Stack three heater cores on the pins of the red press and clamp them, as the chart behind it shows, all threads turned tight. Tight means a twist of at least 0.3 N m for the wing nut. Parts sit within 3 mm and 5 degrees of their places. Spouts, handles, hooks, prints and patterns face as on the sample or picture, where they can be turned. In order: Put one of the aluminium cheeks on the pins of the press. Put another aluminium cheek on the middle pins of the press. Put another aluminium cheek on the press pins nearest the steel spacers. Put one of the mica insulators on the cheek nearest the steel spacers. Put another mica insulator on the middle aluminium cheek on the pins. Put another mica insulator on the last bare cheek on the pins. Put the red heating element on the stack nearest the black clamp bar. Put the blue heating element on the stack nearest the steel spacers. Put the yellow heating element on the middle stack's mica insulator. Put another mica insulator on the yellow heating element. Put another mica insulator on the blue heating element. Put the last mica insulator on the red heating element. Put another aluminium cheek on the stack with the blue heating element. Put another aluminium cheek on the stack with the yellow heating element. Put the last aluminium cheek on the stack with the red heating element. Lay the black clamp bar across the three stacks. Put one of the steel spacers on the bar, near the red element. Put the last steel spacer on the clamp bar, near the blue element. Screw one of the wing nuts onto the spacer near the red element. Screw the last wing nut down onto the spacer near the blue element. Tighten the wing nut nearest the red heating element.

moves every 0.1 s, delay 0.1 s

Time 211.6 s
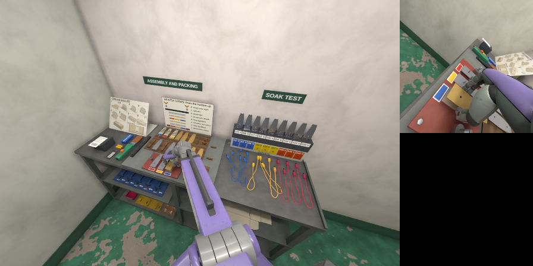C538 R450687398499600506406497533040t515520622i524574623m507575623r492531577l482532569e485634366

hold
hold
R500501500501500500500
R500503500
R500504500
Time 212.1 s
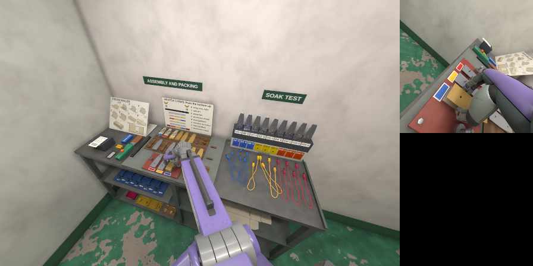C538 R450688399499600507406497533040t515520622i524574623m507575623r492531577l482532569e485635366

R501503499
R501503499
R501503500
hold
hold
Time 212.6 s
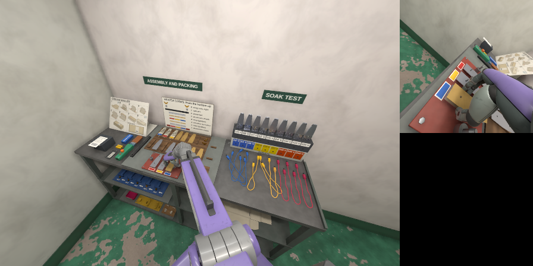C538 R450690399499600507406497533040t515520622i524574623m507575623r492531577l482532569e485636366

hold
R500503499
R500507499
hold
hold
hold
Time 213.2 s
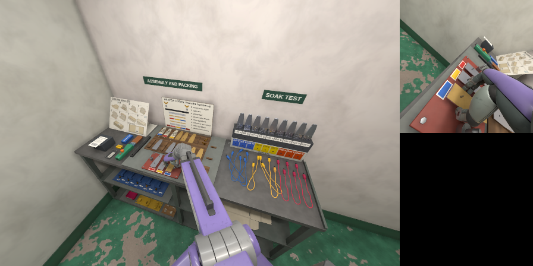C538 R450692398499600507406497533040t515520622i524574623m507575623r492531577l482532569e485638366

Ri500499500
R501500500t500501500
Rt500499500i500501500m500501500
hold
Rt500499500i500501500m500502500
